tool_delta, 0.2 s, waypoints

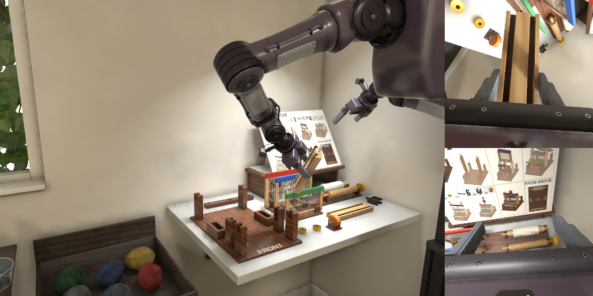R 523 170 1357, -29 67 68, 91 -3 42, 110. L 291 300 1077, 64 69 35, 18 -58 80, 58. Base. Camera 537, 0 21 98, 100 0 0

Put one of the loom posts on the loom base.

R500500500 L538499479498499470490
